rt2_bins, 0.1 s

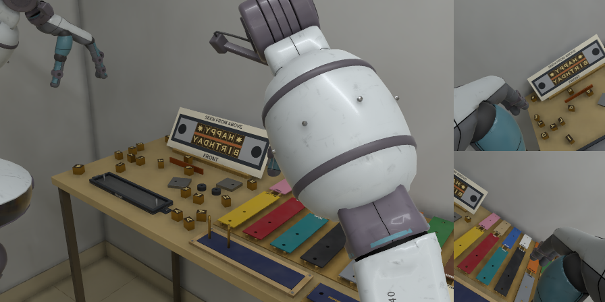R 652 -321 285, 0 0 -100, 100 0 0, 119, tips 21 -14 152, 30 130 154, 6 130 155. L 707 387 301, 0 0 -100, -100 0 0, 119, tips 21 14 152, 30 -130 154, 6 -130 154. Base. Camera 56 -645 562, 72 58 -38, 63 -78 1

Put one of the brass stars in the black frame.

0 128 128 128 128 128 128 0 128 128 128 128 128 128 128 128 128 128 128 128 128 128 128 0 128 128 128 128 128 128 128 128 128 139 121 127
